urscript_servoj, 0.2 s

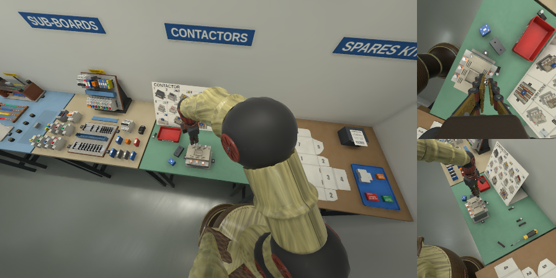R joints -55 14 32 89 0 44 -85, 353 469 185, 0 0 -100, 64 77 0, 8. Torso joints 261. Camera 33 226 933, 43 20 -88, 43 -90 0
servoj([-0.9667, 0.2451, 0.5653, 1.5580, 0.0018, 0.7676, -1.4811])
rq_move(239)
set_torso([0.261])

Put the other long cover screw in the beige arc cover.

servoj([-0.9325, 0.2016, 0.5787, 1.6065, 0.0013, 0.7507, -1.8744])
rq_move(242)
